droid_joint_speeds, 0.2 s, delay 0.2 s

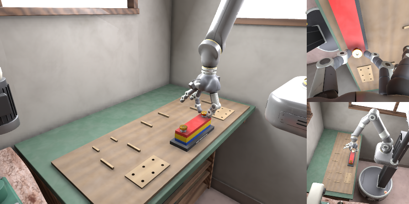R joints 13 31 9 130 -20 22 15, 457 -32 104, 0 0 -100, 98 -22 0, 35, tips 0 -30 176, 30 124 157, 0 28 178, -30 125 157. Torso joints 824. Base. Camera -1 708 516, 67 -62 -40, -68 -73 0

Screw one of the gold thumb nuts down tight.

[0.35, 0.05, 0.41, 0.02, -0.65, 0.09, -1.48, 0.77, 0.000, 0.000, 0.000, 0.000, 0.000, 0.000, 0.000, 0.000, 0.000, 0.000, 0.000, 0.000, 0.000, 0.000, 0.000, 0.00]
